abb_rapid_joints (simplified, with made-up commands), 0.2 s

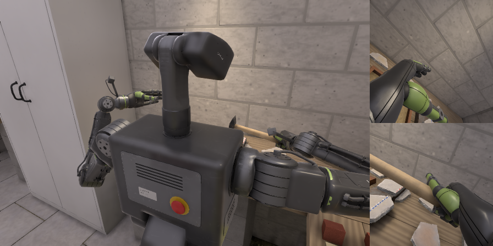R joints 71 78 -77 136 33 -44 83, 454 -199 143, 33 39 -86, 93 2 36, 0, tips 65 97 77, 21 34 65, 6 34 56, -11 33 52, -28 42 69. L joints 6 40 43 127 92 -68 73, 403 315 323, 35 -94 0, -93 -35 6, 96, tips 15 12 123, 21 -106 124, 4 -106 125, -13 -107 122, -28 -104 102. Torso joints 344. Base. Camera -377 -230 603, 81 42 -41, 45 -89 -2
T_ROB_R: MoveAbsJ [70.7,78.2,-77.4,136.0,33.3,-43.5,82.9], v10, fine, tool0;
T_ROB_R: g_MoveTo 0.0;
T_ROB_R: Set_thumb [65.0,96.8,77.1];
T_ROB_R: Set_index [21.5,34.1,65.4];
T_ROB_R: Set_middle [5.7,34.5,56.1];
T_ROB_R: Set_ring [-11.3,32.9,51.6];
T_ROB_R: Set_little [-28.1,41.5,68.7];
T_ROB_L: MoveAbsJ [5.7,39.9,42.7,126.5,92.0,-67.8,73.4], v10, fine, tool0;
T_ROB_L: g_MoveTo 96.0;
T_ROB_L: Set_thumb [15.0,12.0,123.1];
T_ROB_L: Set_index [21.1,-105.6,124.2];
T_ROB_L: Set_middle [4.0,-106.2,125.3];
T_ROB_L: Set_ring [-12.6,-106.9,121.5];
T_ROB_L: Set_little [-28.1,-104.4,102.2];
Set_torso [344.1];
Set_base [0.0,0.0,0.0];

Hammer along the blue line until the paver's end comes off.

T_ROB_R: MoveAbsJ [71.5,76.2,-75.0,134.2,35.2,-43.8,83.4], v150, fine, tool0;
T_ROB_R: Set_thumb [64.9,95.8,79.3];
T_ROB_R: Set_index [21.8,34.6,61.5];
T_ROB_R: Set_middle [5.6,37.1,55.8];
T_ROB_R: Set_ring [-11.5,33.8,48.6];
T_ROB_R: Set_little [-28.3,42.2,67.2];
T_ROB_L: MoveAbsJ [5.7,39.9,42.6,126.6,91.9,-67.8,73.5], v20, fine, tool0;
